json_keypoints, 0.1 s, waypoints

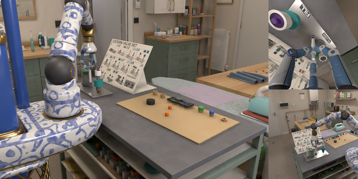R 381 433 142, 0 1 -100, -31 95 1, 8, tips 0 -11 146, 11 6 146, -11 7 146. Base. Camera -250 -947 503, 54 78 -32, 82 -57 0
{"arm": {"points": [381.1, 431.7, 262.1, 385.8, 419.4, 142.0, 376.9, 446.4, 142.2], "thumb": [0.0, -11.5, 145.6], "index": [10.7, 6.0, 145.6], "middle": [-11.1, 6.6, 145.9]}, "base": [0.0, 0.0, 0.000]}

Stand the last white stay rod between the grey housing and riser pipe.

{"arm": {"points": [381.5, 431.2, 254.7, 384.9, 423.0, 134.6, 378.6, 442.0, 134.8], "thumb": [0.0, -1.7, 140.2], "index": [-2.8, -1.8, 137.3], "middle": [4.2, -2.1, 136.6]}}
